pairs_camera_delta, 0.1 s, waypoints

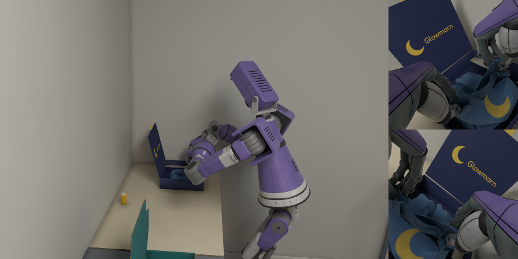R 7 166 2143, -7 94 32, -100 -5 -6, 0, tips 17 42 122, 21 56 125, 4 57 125, -13 53 121. L 1 205 2025, 1 86 52, 92 19 -34, 0, tips 16 -43 122, 21 -57 125, 4 -57 124, -12 -54 122. Base. Camera 1008, 4 -95 -32

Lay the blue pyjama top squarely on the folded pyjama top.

R: position x=-16 y=+4 z=+2 rotation rx=-0.1 ry=+0.3 rz=-0.9 thumb thumb_x=+0 thumb_y=+7 thumb_z=-3 index index_x=+0 index_y=-6 index_z=-2 middle middle_x=+0 middle_y=-3 middle_z=-1 ring ring_x=+0 ring_y=+0 ring_z=+0 | L: position x=-16 y=+4 z=+2 rotation rx=-0.3 ry=+0.2 rz=-1.0 thumb thumb_x=+1 thumb_y=-5 thumb_z=-3 index index_x=+0 index_y=+6 index_z=-2 middle middle_x=+0 middle_y=+2 middle_z=-1 ring ring_x=+0 ring_y=+0 ring_z=+0 | base forward=+0 left=-1 turn_left=+0.0
